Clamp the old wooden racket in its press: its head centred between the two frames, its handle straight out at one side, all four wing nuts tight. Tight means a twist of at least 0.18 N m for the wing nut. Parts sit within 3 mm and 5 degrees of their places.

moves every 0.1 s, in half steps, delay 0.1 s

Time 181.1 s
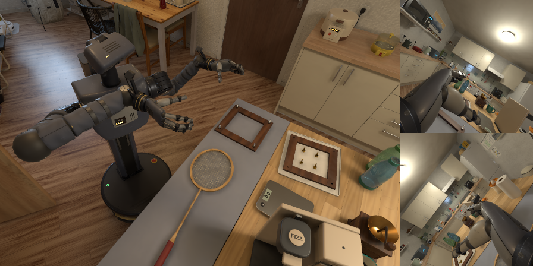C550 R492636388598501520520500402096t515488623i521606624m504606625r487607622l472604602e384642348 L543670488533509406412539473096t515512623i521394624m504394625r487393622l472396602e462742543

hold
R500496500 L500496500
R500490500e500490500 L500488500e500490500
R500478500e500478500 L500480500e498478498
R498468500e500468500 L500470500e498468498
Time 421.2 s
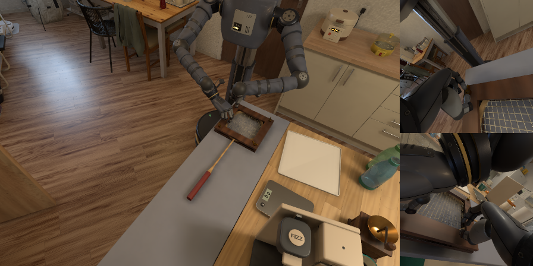C550 R545727467523595477567467433015t515532624i524562625m506562626r490540566l479539560e477679560 L563733503500600499490499400005t517467606i518439608m507456574r490460566l479461560e633674491

L502484498500386500500t501501500
L502488498500386500500
L502494498500390502500
L502498500500394502500e575494544
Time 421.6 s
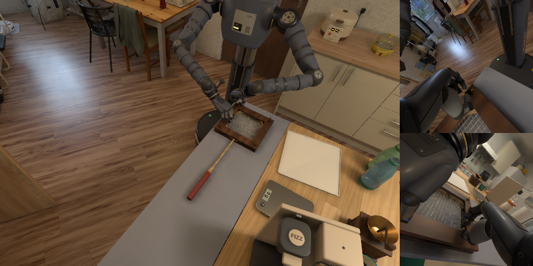C550 R546727467523595477567467433015t515532624i524562625m506562626r490540566l479539560e477679560 L564730502501600499568499427005t517468606i518438608m507456574r490460566l479461560e653673498

L500498502500396502500e557526559
L500498502498398502500e538562579
L502498500498400500500e520568578
L502500500498402500500
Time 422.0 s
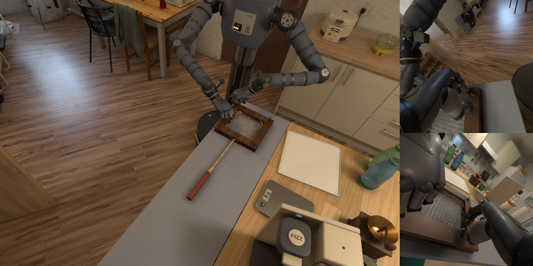C550 R546728467523595477567467433015t515532624i524562625m506562626r490540566l479539560e477680560 L564729502501600501600499498006t518468606i518438608m507456574r490460566l479461560e666678511

L500500500498398500500
L500500500498388498500
L502500500498388498500
L500502502498394498500
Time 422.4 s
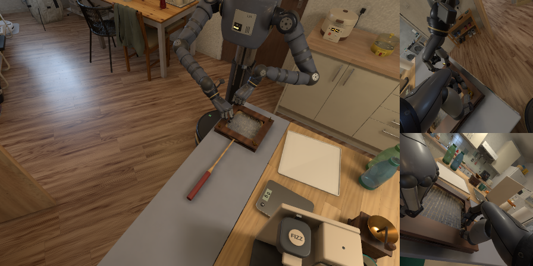C550 R546727467523595477567467433015t515532624i524562625m506562626r490540566l479539560e477679560 L565730502500600501572499570006t518468606i518438608m507456574r490460566l479461560e662695526

L501508504498410498500
L501514504498432498500
L500518502500474498500
L500516500500526498500
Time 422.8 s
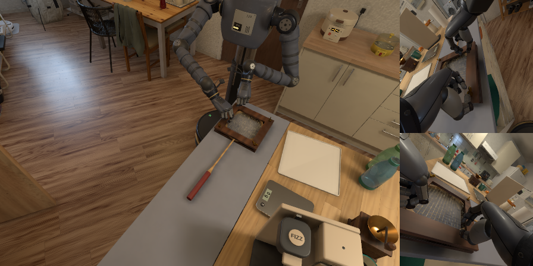C550 R545727467523595477567467433015t515532624i524562625m506562626r490540566l479539560e477679560 L565731502499600501512500599006t518468606i518438608m507456574r490460566l479461560e644709540

L500510498500568498500
L500504498500596500500e594430433
L500502498500610500500
L498502498500616500500
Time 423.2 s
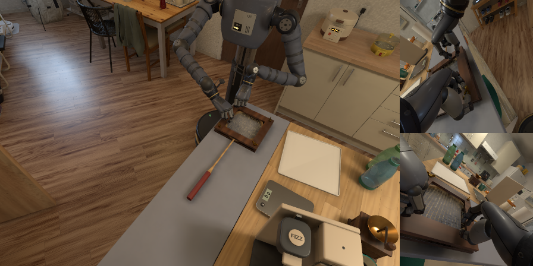C550 R546727467523595477567467433015t515532624i524562625m506562626r490540566l479539560e477679560 L565734502501600500553499585006t518468606i518438608m507456574r490460566l479461560e656701532

L498500498502610502500t499499500
L498498498503600504500
L498498498502596502500t498499500
L498498498500594502500i500501500
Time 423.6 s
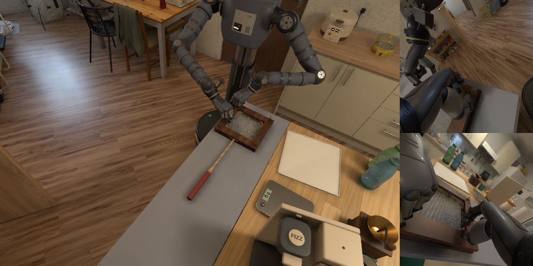C550 R546727467523595477567467433015t515532624i524562625m506562626r490540566l479539560e477679560 L564734502501600500598499519006t518468606i518438608m507456574r490460566l479461560e666682515

L498498498500594502500
L498498498502600502500
L496498501502610502500
L496498503502618500500
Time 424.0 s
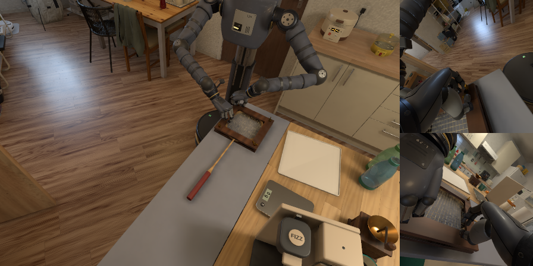C550 R546727467523595477567467433015t515532624i524562625m506562626r490540566l479539560e477679560 L564734502501600499586499448005t517468606i518438608m507456574r490460566l479461560e659677504

L496498503502620500500
L497498505502614500500
L499498504500606500500t499500500e409490467
L498498502500590500500
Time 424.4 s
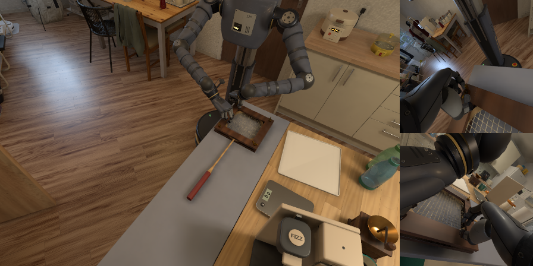C550 R545727467523595477567467433015t515532624i524562625m506562626r490540566l479539560e477679560 L564734503500600499515499401006t517468606i518438608m507456574r490460566l479461560e639678496

L500498502502570498500
L500496502500528498500
L498494500500476500500t500499500i500501499
L500492500500432500500
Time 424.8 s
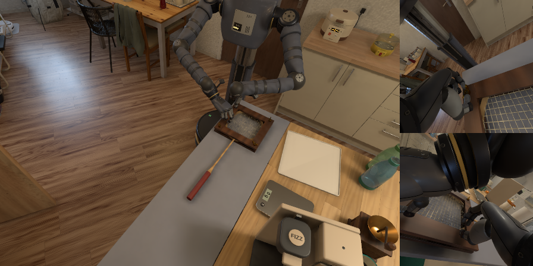C550 R545727467523595477567467433015t515532624i524562625m506562626r490540566l479539560e477679560 L563734503500600499468499405006t517468607i518438608m507456574r490460566l479461560e628676492

L502486498500404500500
L502484498500392500500
L502486498500386500500
L502490498500384502500t501501500i500500501
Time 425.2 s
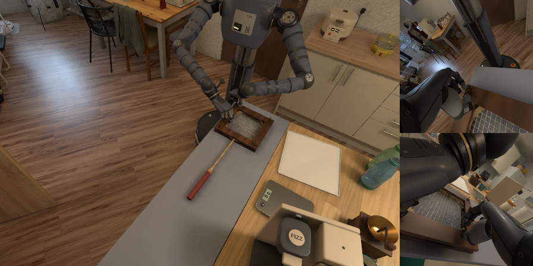C550 R546727467523595477567467433015t515532624i524562625m506562626r490540566l479539560e477679560 L563731503501600499533499406005t517467607i518439607m507456574r490460566l479461560e643677496

L502494498500386502500
L500496500500392502500e572506552
L500498502498396502500e550544575
L502500502498398500500e531562586
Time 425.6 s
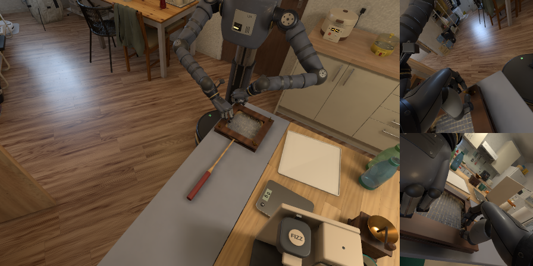C550 R546727467523595477567467433015t515532624i524562625m506562626r490540566l479539560e477680560 L564730502501600500593499463006t518468607i518439608m507456574r490460566l479461560e662677506

L502500502498398500500
L500500500498398500500e491566575
L500498500498392500500
L502500502498386500500
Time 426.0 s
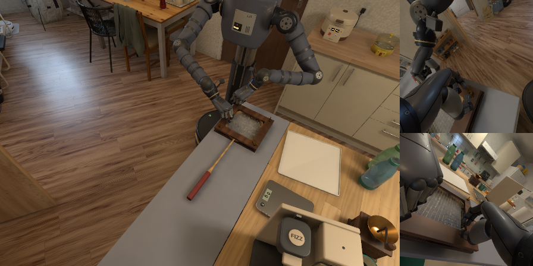C550 R546727467523595477567467433015t515532624i524562625m506562626r490540566l479539560e477679560 L564730502501600501592499539006t518468607i518439608m507456574r490460566l479461560e665690523

L502502502498390498500
L500504502500398498500
L500508502500416498500
L500514502497438496500
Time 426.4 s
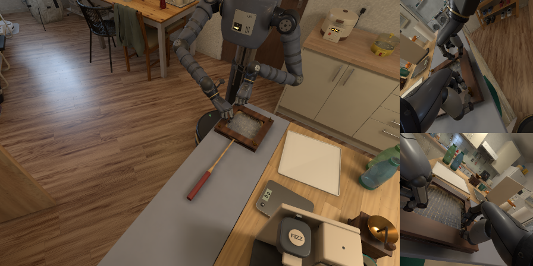C550 R546727467523595477567467433015t515532624i524562625m506562626r490540566l479539560e477679560 L565730502499600501534499594006t518468607i518439608m507456574r490460566l479461560e648708542

L500512502498464498500
L500506502500488498500
hold
hold
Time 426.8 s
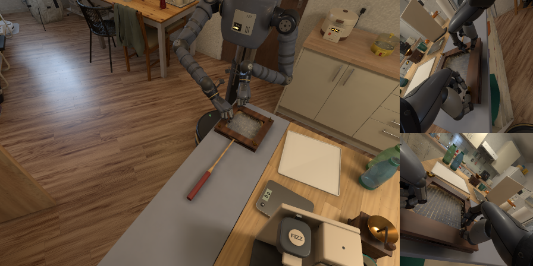C550 R545727467523595477567467433015t515532624i524562625m506562626r490540566l479539560e477679560 L565732503500600500504500600006t518468607i518439608m507456574r490460566l479461560e639713548

L498504500500528500500e535486480
L498510498500558500500
L502508498500584500500
L500502498500602502500
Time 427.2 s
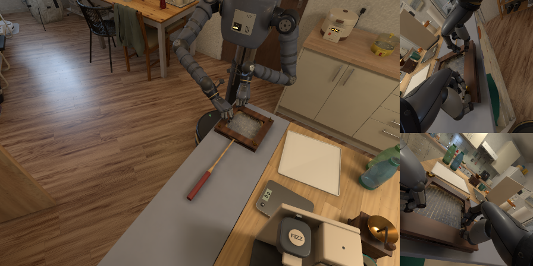C550 R545727467523594477567467433015t515532624i524562625m506562626r490540566l479539560e477679560 L565733502501600500526500597006t518468607i518439608m507456574r490460566l479461560e646710544

L500500498502612502500t499499500
L498500498502616500500i500500499
L498500498500608502500t498499500
L500500498503600504500
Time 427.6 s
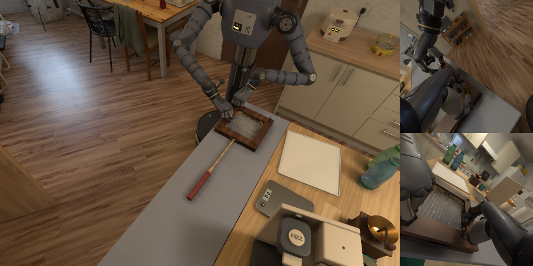C550 R546727467523595477567467433015t515532624i524562625m506562626r490540566l479539560e477679560 L564734502502600500589498546006t518468607i518438608m507456574r490460566l479461560e664693525

L500498498502598502500
L498498498500598502500
L496498499502600502500t498500499
L496498501502608502500
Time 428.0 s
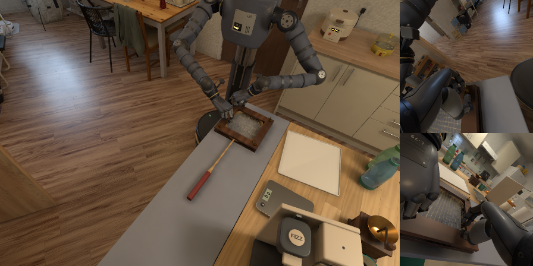C550 R546727467523595477567467433015t515532624i524562625m506562626r490540566l479539560e477679560 L564734502501600499596498473005t518468607i518438608m507456574r490460566l479461560e663681510

L496498501502616502500i500501500
L496498503502618500500
L496498503502616500500
L498498502502610500500
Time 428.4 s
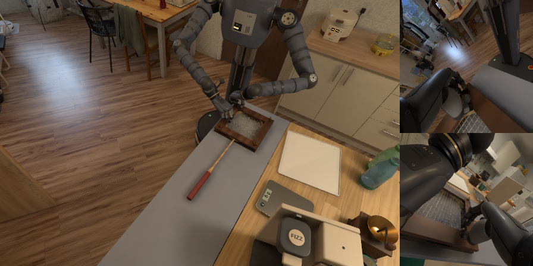C550 R546727467523595477567467433015t515532624i524562625m506562626r490540566l479539560e477679560 L564734503500600499544499410006t517468606i518438608m507456574r490460566l479461560e646681500

L498498502500598500500t500499500
L498498502500578500500e439486478
L500498502500546498500e464478480
L500496502500494498500
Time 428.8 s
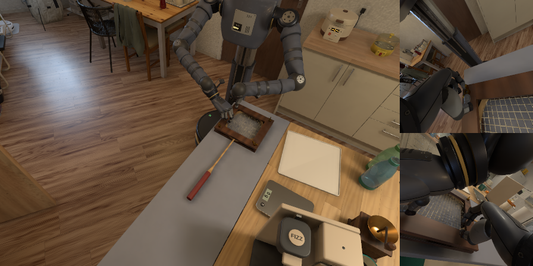C550 R545727467523595477567467433015t515532624i524562625m506562626r490540566l479539560e477679560 L563734503499600500473499404006t517468606i518438608m507456574r490460566l479461560e629679494

L500492500500448500500
L500488500500416500500i500501499
L502486498500396500500
L502486498500386500500i500499500
